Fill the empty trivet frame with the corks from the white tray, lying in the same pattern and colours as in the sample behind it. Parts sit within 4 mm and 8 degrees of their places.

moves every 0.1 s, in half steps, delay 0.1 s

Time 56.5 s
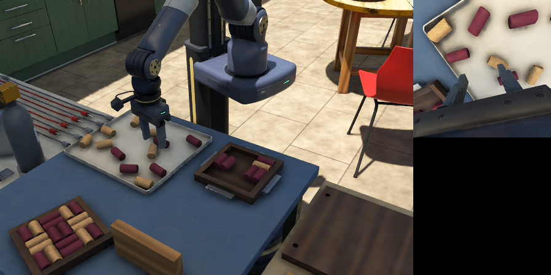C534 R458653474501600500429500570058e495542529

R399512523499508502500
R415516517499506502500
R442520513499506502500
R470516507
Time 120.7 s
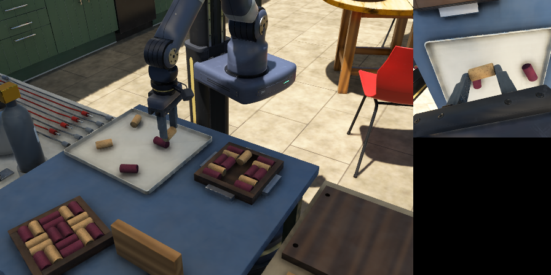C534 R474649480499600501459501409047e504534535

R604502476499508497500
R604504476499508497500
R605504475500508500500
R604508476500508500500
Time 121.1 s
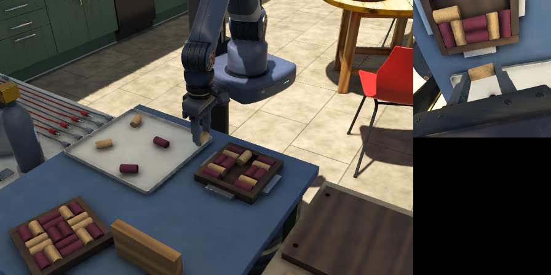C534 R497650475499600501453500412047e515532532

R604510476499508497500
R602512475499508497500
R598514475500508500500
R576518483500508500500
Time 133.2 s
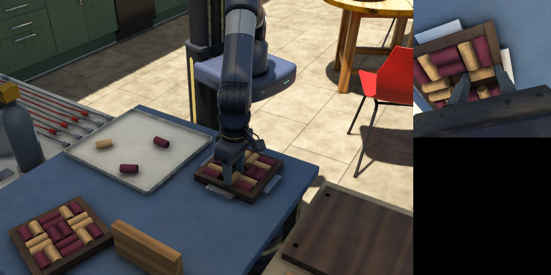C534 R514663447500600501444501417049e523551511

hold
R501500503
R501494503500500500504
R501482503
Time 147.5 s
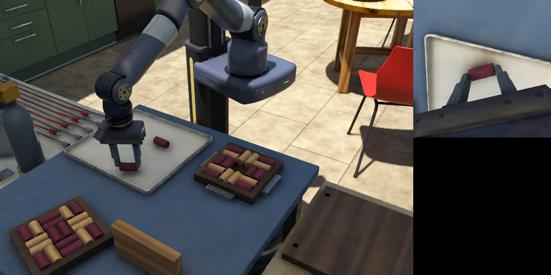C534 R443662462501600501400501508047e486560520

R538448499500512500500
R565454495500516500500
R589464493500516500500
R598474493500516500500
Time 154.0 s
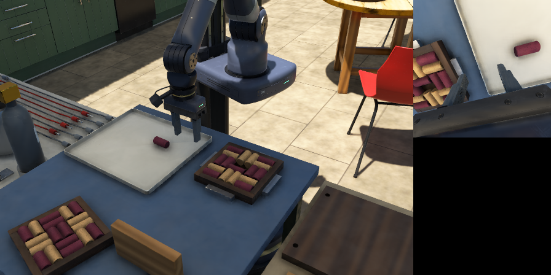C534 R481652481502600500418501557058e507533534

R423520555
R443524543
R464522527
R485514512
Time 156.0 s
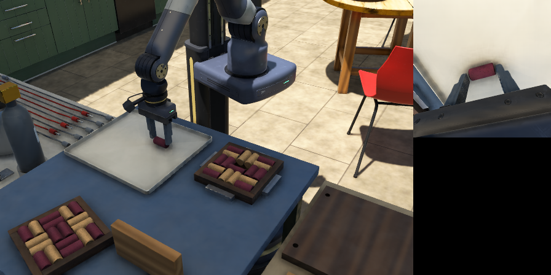C534 R463664493501600501420501559048e494539534

hold
R502500501500500500495
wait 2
R502482501
R504464500
R517450493500498500500
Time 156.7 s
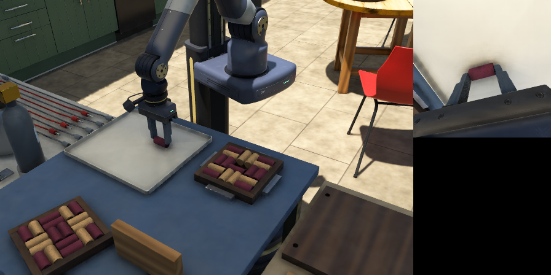C534 R463662493501600501420501560047e495538535

R534446481
R559452467500498500500
R581464456
R591478452500498500500
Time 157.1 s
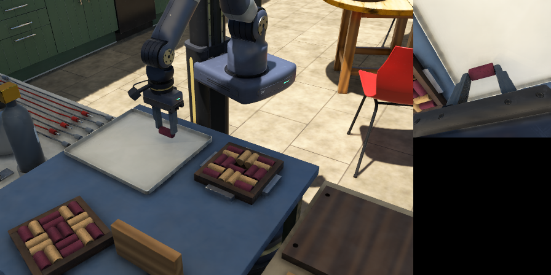C534 R470652489501600500419500559047e503532538

R595486450
R595494450
R592498450499498497500
R593504449
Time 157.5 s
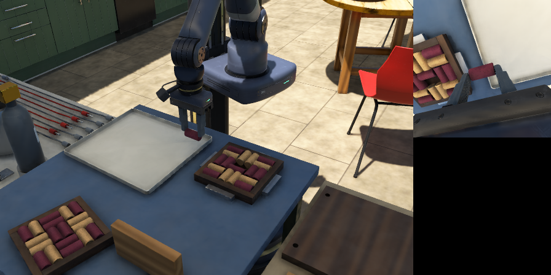C534 R490648478500600501418500558047e513531534

R593508449500498500500
R593514449500498500500
R587520452498498499500
R565524465
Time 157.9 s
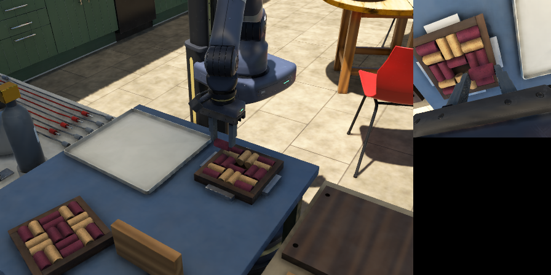C534 R511650467500600501417499556047e522534527

R539524480498498499500
R518514491
hold
hold
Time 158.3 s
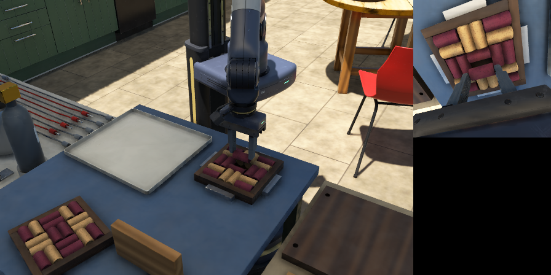C534 R521655461500600500417500555047e527538522

hold
R497512501
R496524503
R496526503
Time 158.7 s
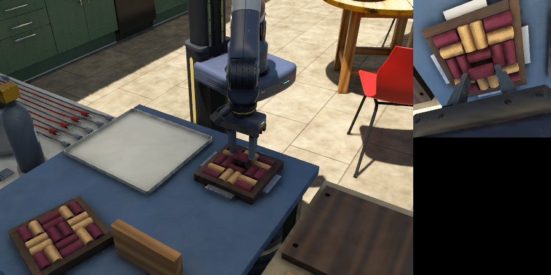C534 R521656461501600500417500555047e526538522

R499522502
R499516502
R500508500
hold
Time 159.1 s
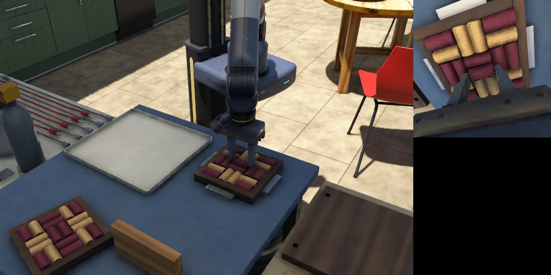C534 R520661461501600500417500555047e526541519

hold
hold
R499498502500500500510
R499500502500500500505
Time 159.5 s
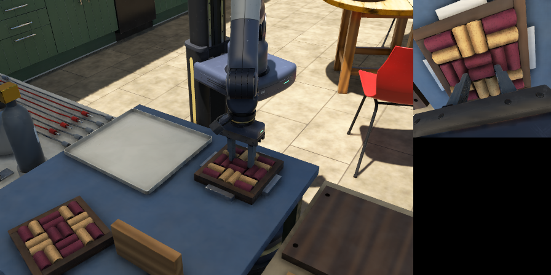C534 R520662461501600500417500555047e526541519

hold
hold
hold
hold
R502496501
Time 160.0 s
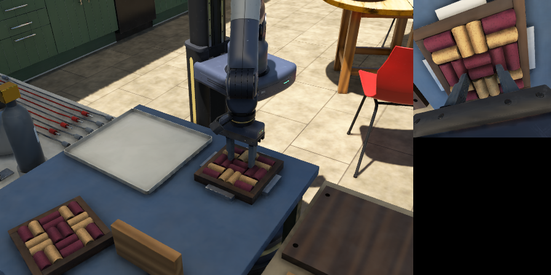C534 R520661461500600500417500555052e526541519

R502490501
R499490502500500500478
R499494502
hold
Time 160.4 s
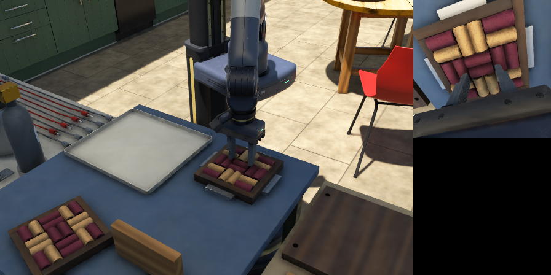C534 R520660461500600500417500555044e526540519

hold
hold
hold
R499504502
R499510502
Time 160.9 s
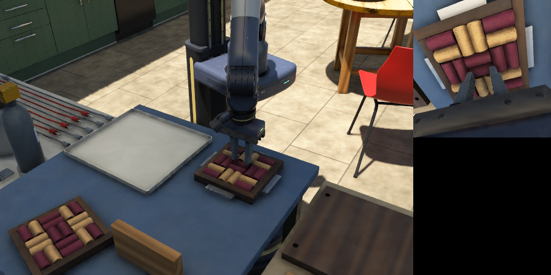C534 R520660461500600500417500555030e526540519

R499510502
hold
R502502501
hold
hold
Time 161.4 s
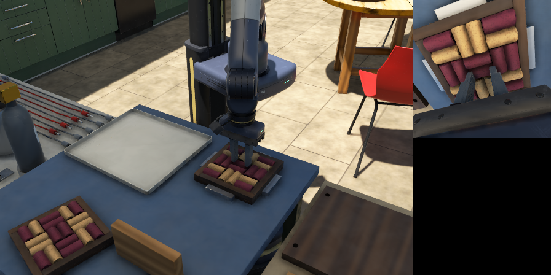C534 R520662461500600500417500555030e526541519

R500488500
R500472500501500498540
R499450502499500497540
R500434504498500499540
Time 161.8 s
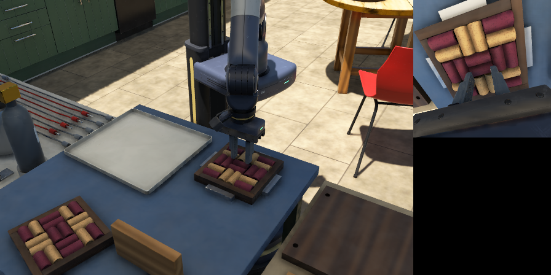C534 R520658461501600501417500555038e526540520

R500418504500500500540
R501408503500500500540
R499404502500500500539
R498408504
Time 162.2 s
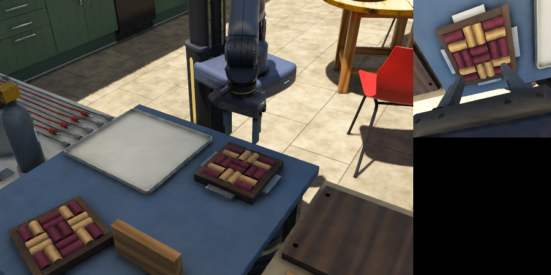C534 R520639461501600500417501556074e527532529

R498426504
R499448502
R499474502
hold
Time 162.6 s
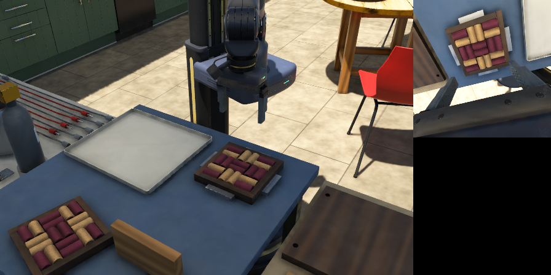C534 R520625462501600500417501556099e528527536

hold
hold
hold
hold
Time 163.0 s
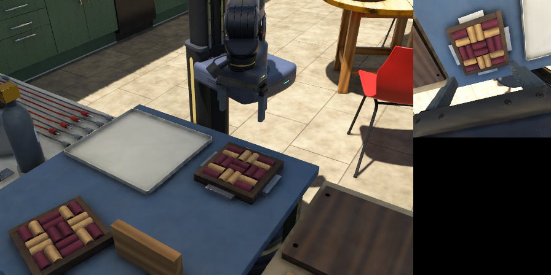C534 R520625462501600500417501556099e528527536

hold
hold
hold
hold
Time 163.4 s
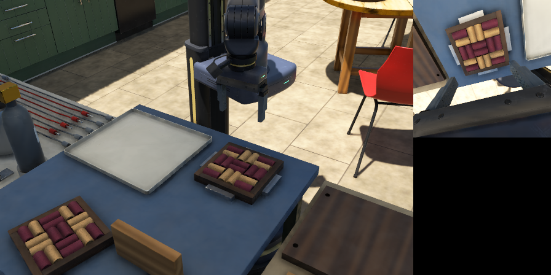C534 R520625462501600500417501556099e528527536

done
